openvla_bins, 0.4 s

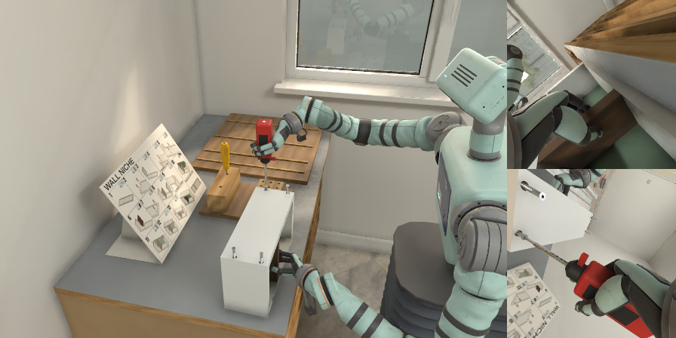R 1 -59 1204, -92 28 27, -8 54 -84, 14, tips 13 19 106, 18 50 100, 4 41 90. L 43 261 1164, -94 2 33, -28 51 -82, 11, tips 12 -28 104, 19 -52 105, 5 -52 105. Base. Camera 912, -2 -85 -52

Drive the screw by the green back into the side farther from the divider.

128 129 128 128 128 128 1 128 128 128 128 128 128 128 128 128 128 128 128 128 128 128 1 128 128 128 128 128 128 128 128 128 128 128 128
